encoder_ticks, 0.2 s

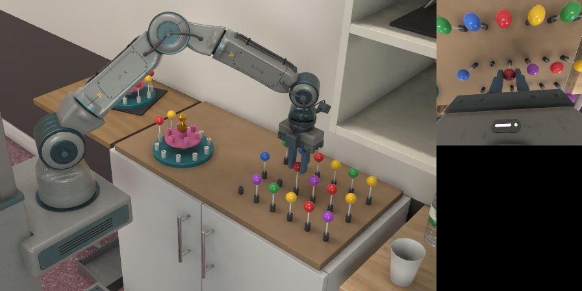R joints 24 44 -31 78 24 64 -59, 507 -408 113, 1 0 -100, 2 -100 0, 26. Torso joints 459. Base. Camera -565 -1136 976, 61 58 -53, 69 -72 1
2319,2554,1694,2933,2321,2773,1375,26,459,0,0,2048

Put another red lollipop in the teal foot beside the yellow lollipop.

2310,2517,1686,2913,2300,2826,1388,21,460,0,0,2048
